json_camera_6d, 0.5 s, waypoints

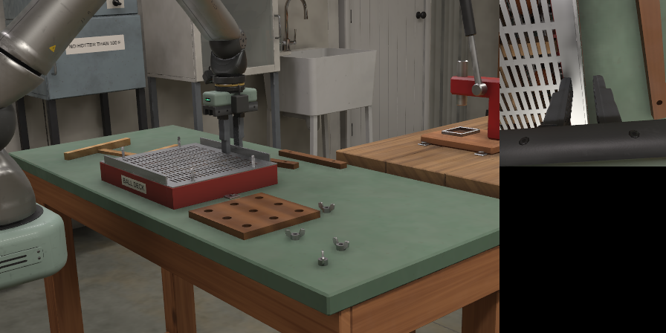R -38 -43 1496, 4 97 22, 80 -16 58, 22. Base. Camera 369, -5 -97 -24
{"arm": {"position": [-0.038, -0.043, 1.496], "rotation": [-0.604, -0.158, 0.782, 0.796, -0.163, 0.582], "gripper": 0.022}, "base": [0.000, 0.000, 0.000]}

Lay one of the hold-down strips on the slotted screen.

{"arm": {"position": [-0.021, -0.084, 1.497], "rotation": [-0.604, -0.164, 0.780, 0.797, -0.147, 0.586], "gripper": 0.040}, "base": [0.000, 0.000, 0.000]}
